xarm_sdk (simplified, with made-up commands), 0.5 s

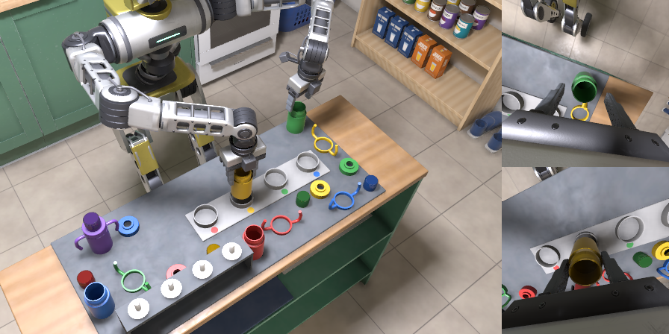R 504 -17 125, 0 0 -100, 13 99 0, 57. L 368 292 130, -14 -2 -99, -13 99 0, 74. Base. Camera 1141 -494 1185, -48 38 -79, 58 81 4
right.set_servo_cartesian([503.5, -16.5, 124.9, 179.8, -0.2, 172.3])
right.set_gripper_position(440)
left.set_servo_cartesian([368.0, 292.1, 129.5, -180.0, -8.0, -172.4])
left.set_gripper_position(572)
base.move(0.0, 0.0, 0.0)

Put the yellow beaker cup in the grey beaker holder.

right.set_servo_cartesian([503.7, -14.5, 114.8, 179.6, -0.3, 172.3])
right.set_gripper_position(363)
left.set_servo_cartesian([368.0, 292.0, 129.5, -180.0, -8.0, -172.4])
base.move(-0.1, 0.0, 0.0)
